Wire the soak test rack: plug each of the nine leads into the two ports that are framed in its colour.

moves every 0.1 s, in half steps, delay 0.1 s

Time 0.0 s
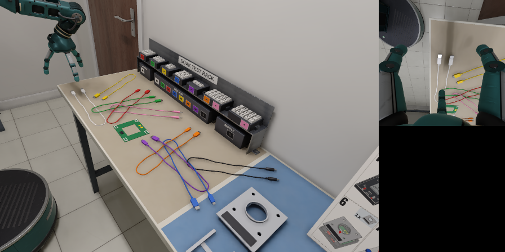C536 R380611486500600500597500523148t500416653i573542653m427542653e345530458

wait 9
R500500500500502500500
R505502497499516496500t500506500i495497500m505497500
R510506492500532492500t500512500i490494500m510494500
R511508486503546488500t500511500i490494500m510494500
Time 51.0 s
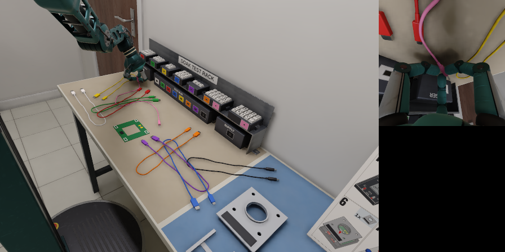C536 R449632521507593537424481562011t500487635i513508636m489506636e427559447

R500516500
hold
hold
hold
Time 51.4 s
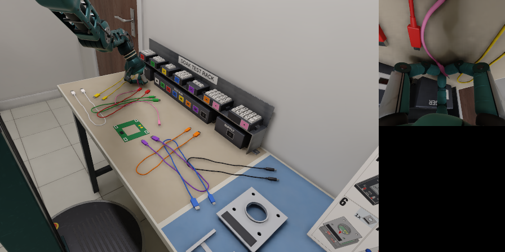C536 R449635521507593537424481562011t500487635i513508636m489506636e427557449

Rt500499500i496498498m502499498
Rt500497501i499500499m498501499
Rt500494501i503502500m494503500
Rt500494502i504503501m493504501
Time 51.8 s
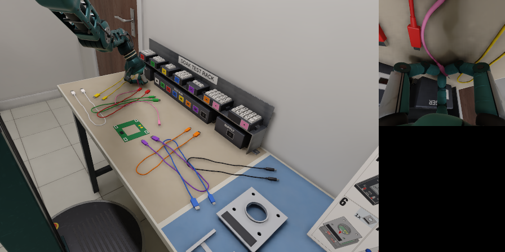C536 R449635521507593537424481562012t500486635i513508636m489506636e427557449

Rt500495501
Rt500498501
hold
hold
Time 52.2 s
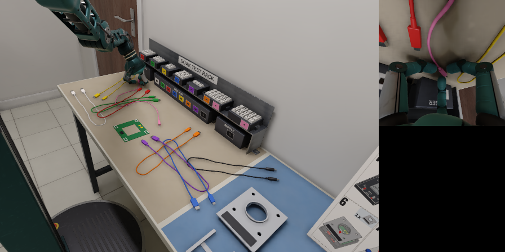C536 R449635521507593537424481562024t500479636i517510636m482510636e427557449

R500498500
R500496500
R500490500
R500482500
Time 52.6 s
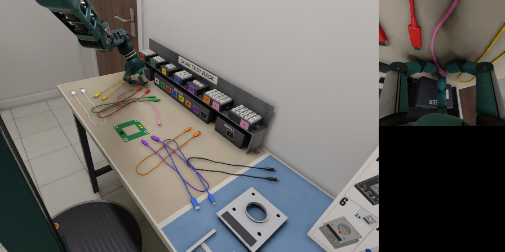C536 R449635521507593537424481562025t500479637i517510637m482510636e427558448

R500476500
R499476499
R499484499
R500492500
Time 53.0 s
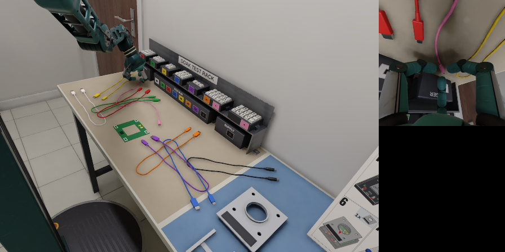C536 R449630521507593537424481562025t500479637i517510637m482510636e427559447

hold
hold
hold
R500484492499516504500t500501500i499500500m501500500
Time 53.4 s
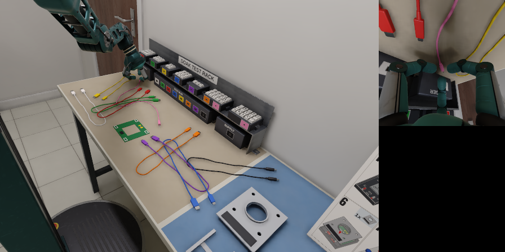C536 R449629521507593537424481562025t500479637i517510637m482510636e427560446

R500470480496536507500t500504498i497498498m503498498
R502470472493552510500t500503500i498499500m502499500
R506480467492562514500t500501499i499499499m501499499
R512490473493566516500t500502499i497498498m503498498
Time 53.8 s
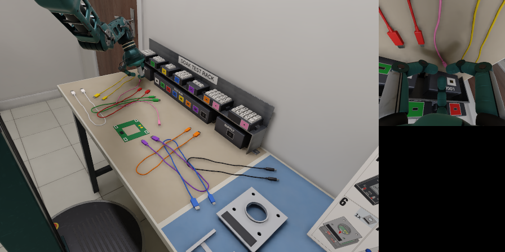C536 R449624516512594531446480582020t500482636i516509636m484509636e428559447

R517498480493568516500t500499500i499500500m500500501
R519502483493568516500t500501499i498499499m502499499
R520502485497568514500t500503499i496498498m504498498
R517504491503568511500t500500501i500500501m500500501
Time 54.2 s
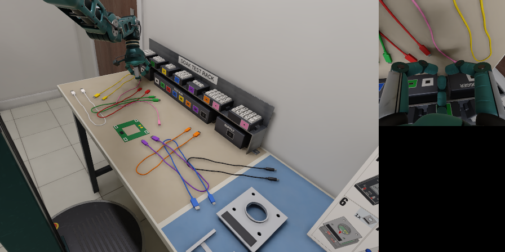C536 R453624512514597520496480598017t500483635i514508635m486508635e433552453

R517504494511568508500t500501500i499499500m502499500
R515504495519568507500t500499501i502501502m498501502
R513504490523566505500
R511502480527564507500
